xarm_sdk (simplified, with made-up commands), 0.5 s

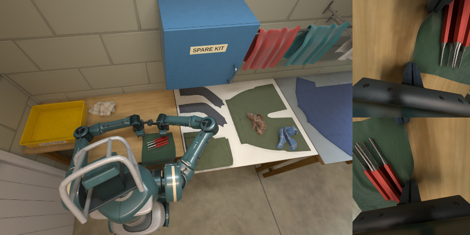R 410 -164 16, -1 5 -100, 100 5 0, 2. L 418 -29 16, 0 -9 -100, -100 -4 0, 2. Base. Camera -56 -201 1080, 49 -6 -87, -9 -100 2
right.set_servo_cartesian([409.9, -164.1, 15.9, -179.7, -2.9, 92.7])
right.set_gripper_position(17)
left.set_servo_cartesian([418.2, -29.3, 15.5, -179.9, -5.3, -87.6])
left.set_gripper_position(13)
base.move(0.0, 0.0, 0.0)

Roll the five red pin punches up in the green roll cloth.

right.set_servo_cartesian([444.5, -128.1, 15.8, -179.9, -3.0, 92.7])
right.set_gripper_position(0)
left.set_servo_cartesian([452.2, 6.2, 16.5, -179.9, -5.3, -87.6])
left.set_gripper_position(0)
